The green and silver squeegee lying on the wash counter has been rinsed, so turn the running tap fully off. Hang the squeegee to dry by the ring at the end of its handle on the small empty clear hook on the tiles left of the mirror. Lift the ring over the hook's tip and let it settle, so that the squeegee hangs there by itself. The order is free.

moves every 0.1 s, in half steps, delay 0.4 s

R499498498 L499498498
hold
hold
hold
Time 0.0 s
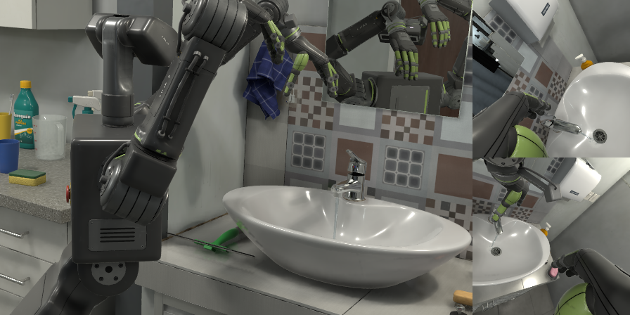C513 R511526608499600500598501519096t515488623i521606624m504606625r487607622l472604602e493506532 L550550660499600500402499480096t515512623i521394624m504394625r487393622l472396602e478544697

hold
R497498495
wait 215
L501498496501496496500
L507500496503492495500
L515506497507486489500
L521512499508480485500
L528524505509474482500
L535536510509472480500
L541556518509472480500
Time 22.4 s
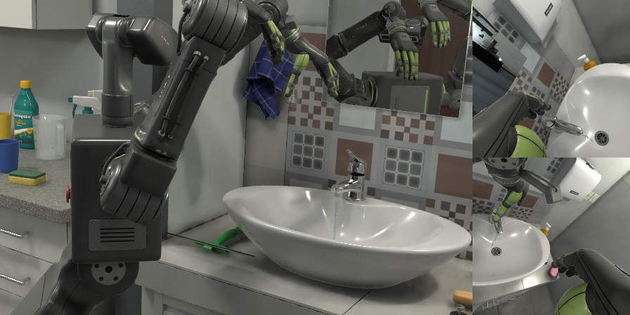C513 R511526608499600500598501519096t515488623i521606624m504606625r487607622l472604602e493506532 L551551660501600501403501477096t515512623i521394624m504394625r487393622l472396602e478544697

L543570525509470480500
L544580529509470480500e515532506
L542580529509474480500e516530504
L534576523508480483500
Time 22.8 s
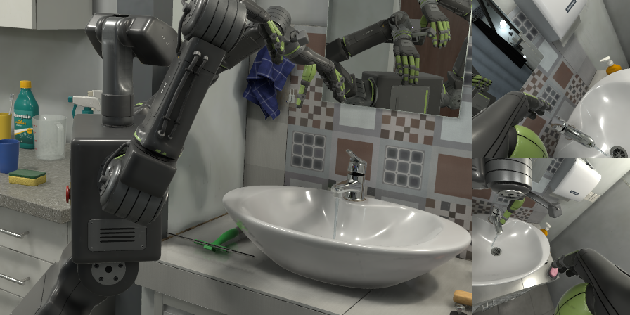C513 R511526608499600500598501519096t515488623i521606624m504606625r487607622l472604602e493506532 L558556662513599509410516460096t515512623i521394624m504394625r487393622l472396602e480545697

L523570516507486489500
L512564509503492495500
L505556503
L500544500
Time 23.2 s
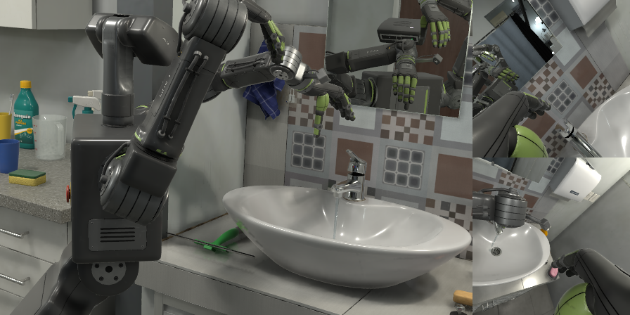C513 R511526608499600500598501519096t515488623i521606624m504606625r487607622l472604602e493506532 L568573669525595520424532444096t515512623i521394624m504394625r487393622l472396602e483552698

L497532495
L494526492e502506499
L494524492e500502500
L496522493
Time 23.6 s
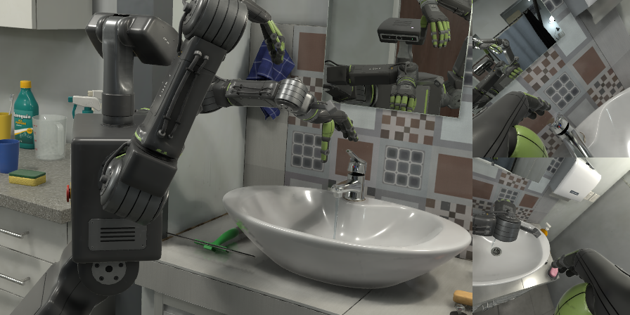C513 R511526608499600500598501519096t515488623i521606624m504606625r487607622l472604602e493506532 L572588672528593524429537440096t515512623i521394624m504394625r487393622l472396602e485559699

L496528493
L496532493500498502500m501505501
L495530495m501506502
L495530495500500502500m501507502
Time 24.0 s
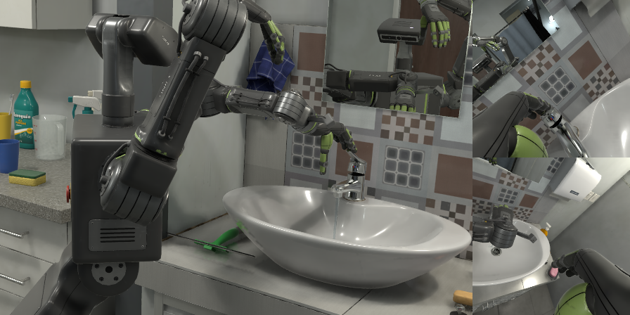C513 R511526608499600500598501519096t515488623i521606624m504606625r487607622l472604602e493506532 L572594671529593524429538440096t515512623i521394624m504391624r487393622l472396602e485561700

L495528495m500508502
L495524495
L497526495m501511503
Lm501514504
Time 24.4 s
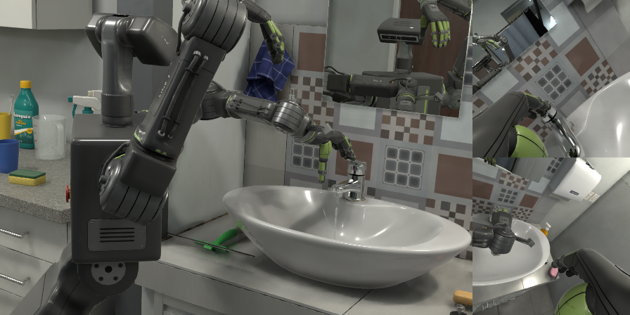C513 R511526608499600500598501519096t515488623i521606624m504606625r487607622l472604602e493506532 L571600670529592525430538440096t515512623i521394624m504390624r487393622l472396602e486563700

Lm501517505
Li499502501m501519505
Li498502501m502521505
Lm502523505
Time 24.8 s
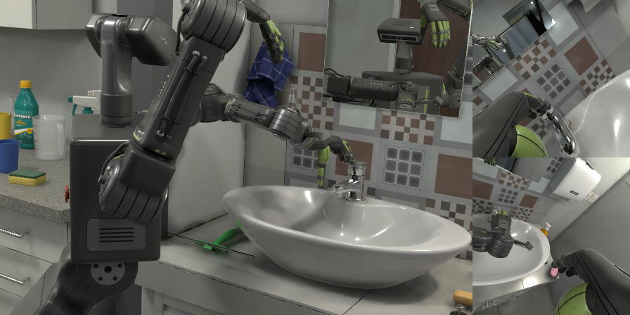C513 R510526608499600500598501519096t515488623i521606624m504606625r487607622l472604602e493506532 L571602670531591526431541440096t515512623i522393624m503385622r487393622l472396602e487565700

R502490500e500490500 L498510500m502524505e500492502
R502474500e500474500 L498494500m502525504e500476502
R500458498e500460500 L499476498m502525504e500464502
R499448496e498456501 L497460497m501522502e500458500
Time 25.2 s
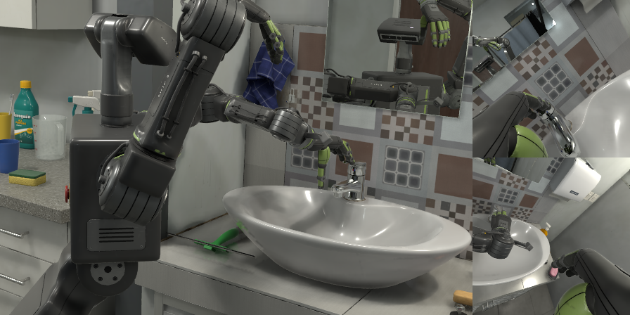C513 R510526608499600500598501519096t515488623i521606624m504606625r487607622l472604602e493506532 L571602670532591527431541441096t515512623i522394624m503385623r487393622l472396602e487565700

R495444495e497456503 L495450495i500498499e498454500
R495450495e500458502 L495448495i501497499m500498500e498456500
R497456497e500458500 L497454497m499485499e500458500
R499464498e502460499 L498462500m499483498e500462500
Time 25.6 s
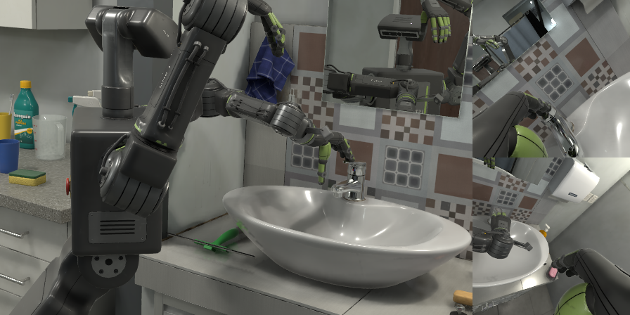C513 R511521608499600500598501519096t515488623i521606624m504606625r487607622l472604602e493501532 L571599670530592526430540440096t515512623i520397625m505398627r487393622l472396602e487560700

R499476498e505464495 L500474500m499488498e502468500
L499490498
hold
Lm500499500
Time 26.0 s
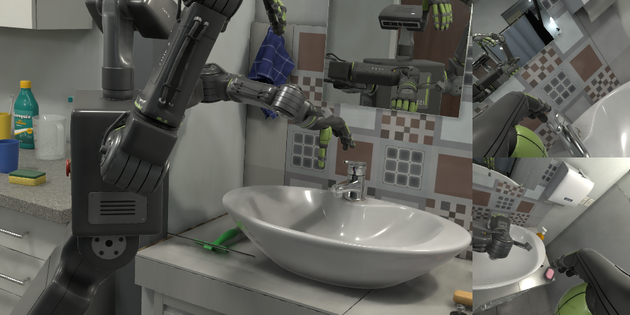C513 R511510608499600500598501519096t515488623i521606624m504606625r487607622l472604602e492492532 L570589670529593524429538440096t515512623i521396625m505406627r487393622l472396602e487551700

hold
hold
Le502510500
Le506536501
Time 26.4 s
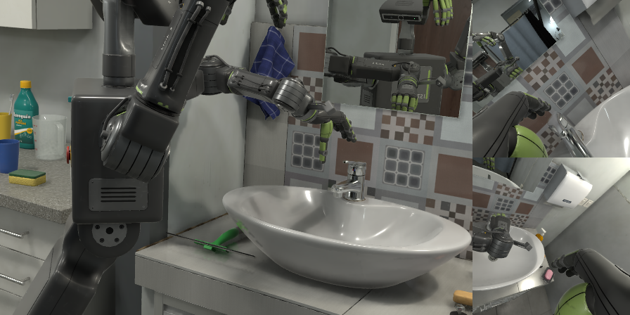C513 R511508608499600500598501519096t515488623i521606624m504606625r487607622l472604602e493487532 L571587670528593524429537440096t515512623i521395625m504394626r487393622l472396602e487547700

Le507562504
Le508572502
Re502500500 L498498500e507570496
Le508570492
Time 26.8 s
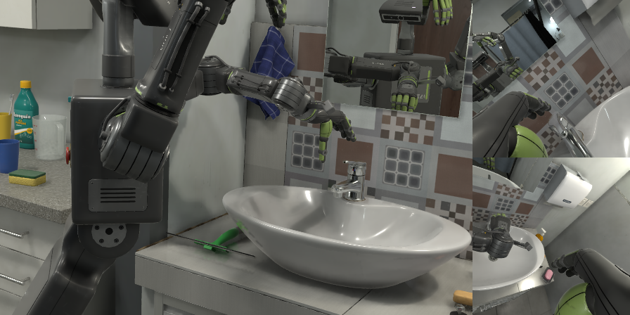C513 R511508608499600500598501519096t515488623i521606624m504606625r487607622l472604602e492487532 L570586670529593524429538440096t515512623i521395625m504394626r487393622l472396602e487547700

Le510570486
L499496498e508568483
Le510570476
Le511570470
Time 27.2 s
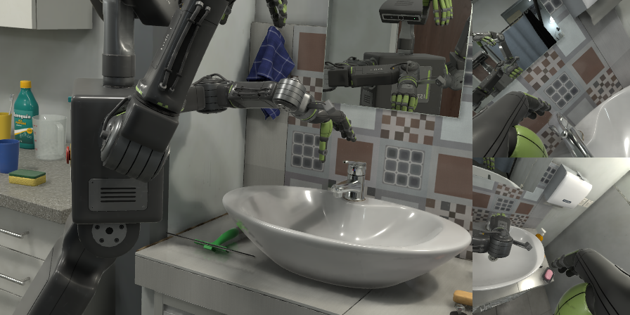C513 R511508608499600500598501519096t515488623i521606624m504606625r487607622l472604602e493487532 L571586670528593524429537440096t515512623i521395625m504394626r487393622l472396602e488561700

Le510568465
L497498497e509566461
Le508566457
L499498498e511564447
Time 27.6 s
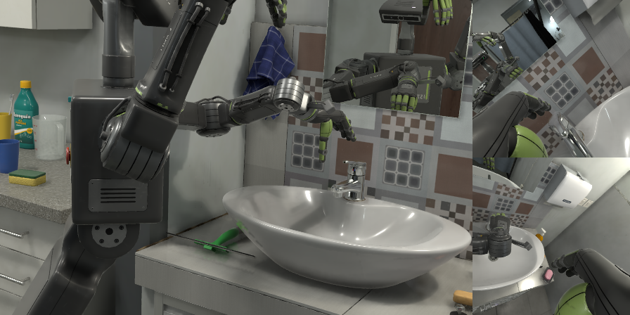C513 R511508608499600500598501519096t515488623i521606624m504606625r487607622l472604602e492487532 L571586670529593524429537440096t515512623i521395625m504394626r487393622l472396602e490577696

Le512560441
L499500498e511556437
Le510552432
Le512546427
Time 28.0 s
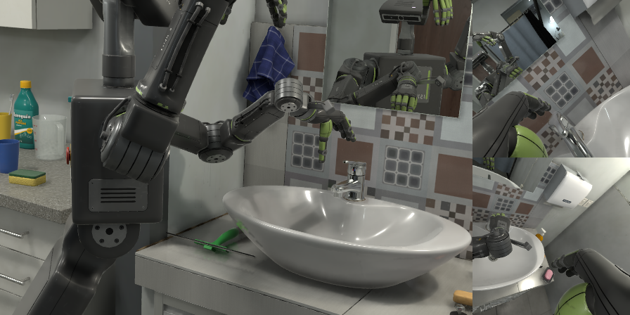C513 R511508608499600500598501519096t515488623i521606624m504606625r487607622l472604602e492487532 L571586670529593524429537440096t515512623i521395625m504394626r487393622l472396602e492591688

L499498498502498500500e511540420
Le510534416
L497498497e510528418
Le505516446
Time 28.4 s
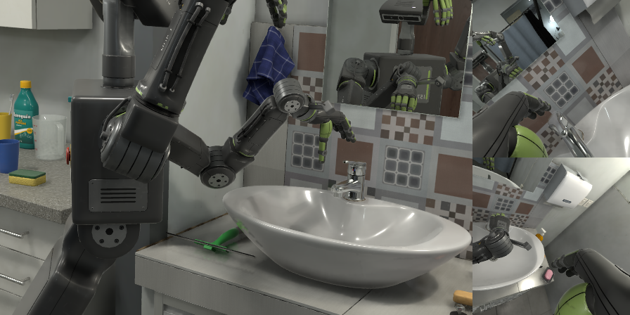C513 R511508608499600500598501519096t515488623i521606624m504606625r487607622l472604602e492487532 L571586670529593523429537440096t515512623i521395625m504394626r487393622l472396602e495604675

hold
hold
hold
L503498495500504498500t500492502i500509501m500508500r500508500l500506503
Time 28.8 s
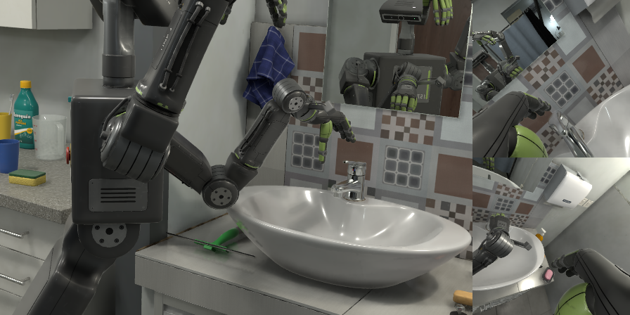C513 R511508608499600500598501519096t515488623i521606624m504606625r487607622l472604602e492487532 L571586670528593524430537440096t515512623i521395625m504394626r487393622l472396602e497612657

L509494488501510494500t500488502i500512501m500512500r500512500l500509505
L516490477500518490500t500485501i500513500m500511500r500512500e494506509
L520490470501524486500t500489500i500510500m500511500r500512500l501506503e489508512
L518492469504528483500t500491500i500511500m500512500r500512500l501508503
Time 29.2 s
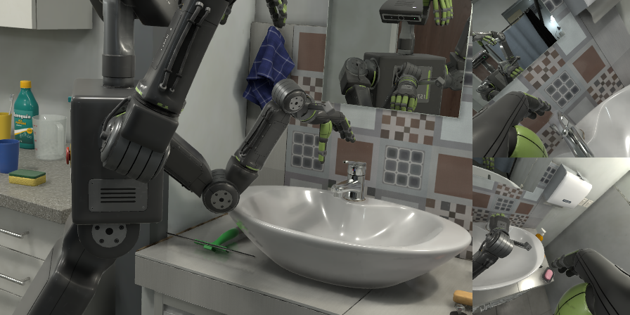C513 R511508608499600500598501519096t515488623i521606624m504606625r487607622l472604602e493487532 L570586670529593524430538440096t515512623i521395625m504394626r487393622l472396602e497612654

L511492472507530479500t500489500i500512500m500512500r500512500l501510502
L497496477511528478500t500489500i500511500m500512500r500512500l500511501
L481500485514524477500t500491500i500505500m500505500r500505500l500511500
L465508493518522476500t500498500i500504500m500506500r500505500l500505500
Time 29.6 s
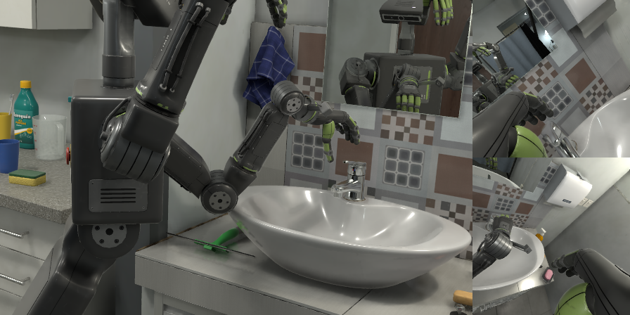C513 R511508608499600500598501519096t515488623i521606624m504606625r487607622l472604602e493487532 L574585665538590521426543449074t515497625i521410625m504407626r488407622l472405607e496613656

L450514504520518476500t500498500r500503500l500504500
L436520511524514477500t500497500
L426526517526512476500t500493499i500504499m500502499
L414530522528508478500t500498500i501500500m500501500
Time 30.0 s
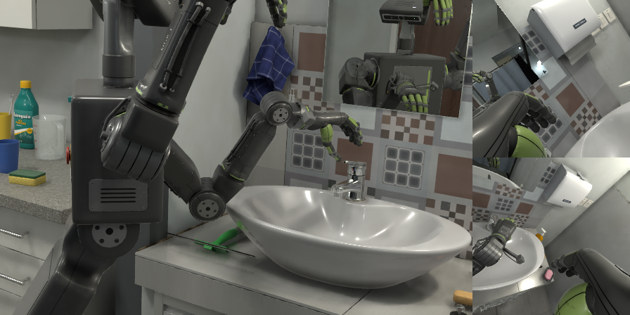C513 R511508608499600500598501519096t515488623i521606624m504606625r487607622l472604602e493487532 L575584661555581518425558469049t515485625i521423626m504421626r488421622l473418609e487620659

L407532527528504478500i500499500
L405534528527502480500
L405536526529500482500
L405538526528498486500
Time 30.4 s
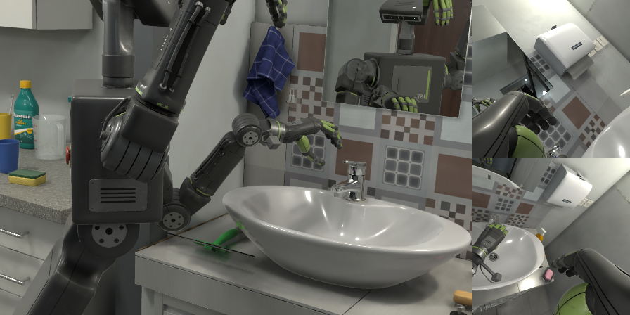C513 R511508608499600500598501519096t515488623i521606624m504606625r487607622l472604602e493487532 L563588663571566524435575489042t515482625i521425625m504424625r488424622l473422609e463630667

R499498496 L405540526528496488500
L409540525526496488500
L411540526525494490500
L411544528524492494500
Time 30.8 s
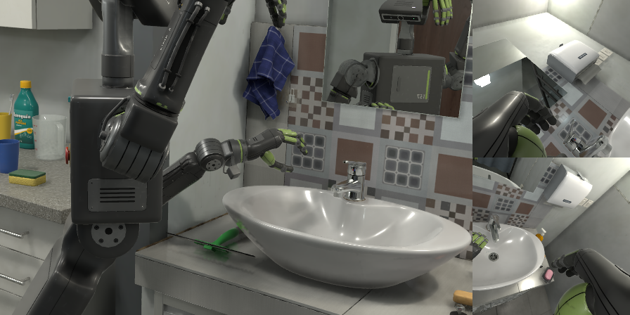C513 R511507608499600500598501519096t515488623i521606624m504606625r487607622l472604602e493487532 L542595670581548535447584507042t515482625i521425625m504425626r488424622l473422609e428632669

L411548528524492495500
L411552528525492498500
L413556526526490502500
L418560525525488506500e467464443
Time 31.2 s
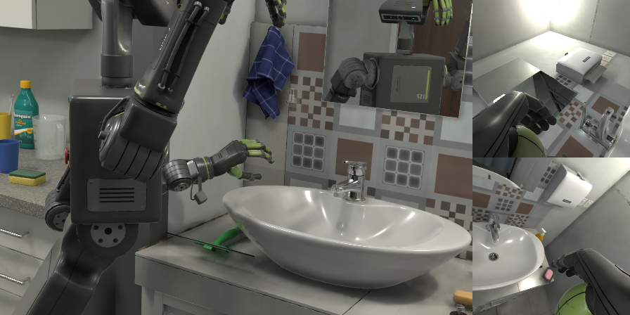C513 R510507608499600500598501519096t515488623i521606624m504606625r487607622l472604602e493487532 L522603676583532545454586523042t515482625i521425625m504425626r488424622l473422609e399627651

L425562523524488510500e461460476
L435564521524488518500e462460495
L451564517521488526500e466464504
L469560509515490530500e470468511
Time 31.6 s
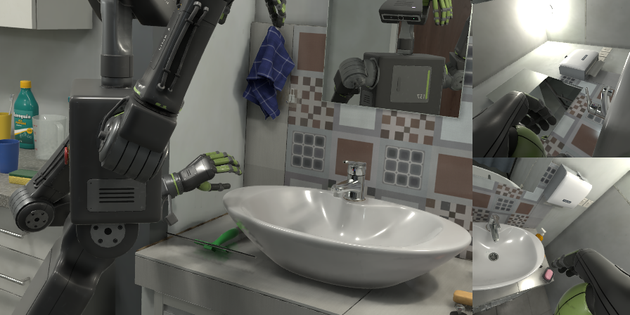C513 R510507608499600500598501519096t515488623i521606624m504606625r487607622l472604602e493487532 L502613682581521555454581537042t515482625i521425625m504425626r488424622l473422609e388620629

L484554500512492536500
L495546495510494537500
L502540492506494536500
L507534489503494538500
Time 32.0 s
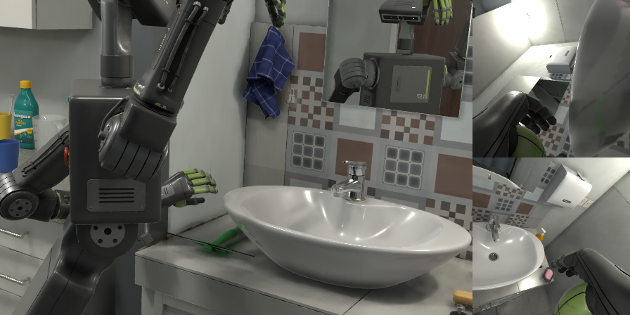C513 R510507608499600500598501519096t515488623i521606624m504606625r487607622l472604602e493487532 L487627687573520565441566546042t515482625i521425625m504425626r488424622l473422609e379611627

L510530486499496539500
L512526482497496536500
L513522480497498536500
L511518480498498534500
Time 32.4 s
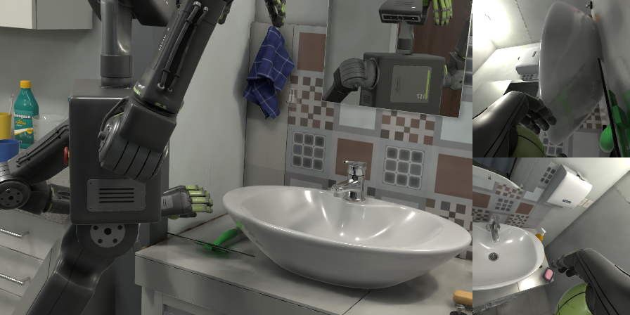C513 R510507608499600500598501519096t515488623i521606624m504606625r487607622l472604602e493487532 L485638687563534570424545547042t515482625i521425625m504425626r488424622l473422609e375607630

L509514480497498530500
L506508483499498522500
L505504489498500516500
hold
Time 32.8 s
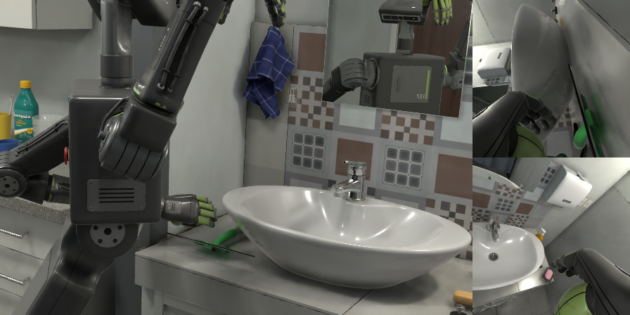C513 R510507608499600500598501519096t515488623i521606624m504606625r487607622l472604602e493487532 L486645683549550571413522544042t515482625i521425625m504425626r488424622l473422609e373603643

hold
hold
hold
hold
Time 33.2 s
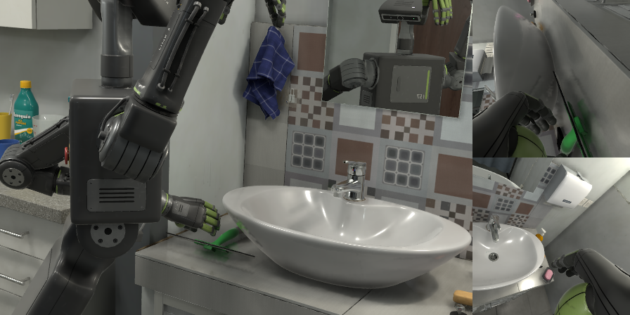C513 R510507608499600500598501519096t515488623i521606624m504606625r487607622l472604602e493487532 L487648680538559571410507543042t515482625i521425625m504425626r488424622l473422609e374602656

L500498498
hold
hold
L510504502500506498500
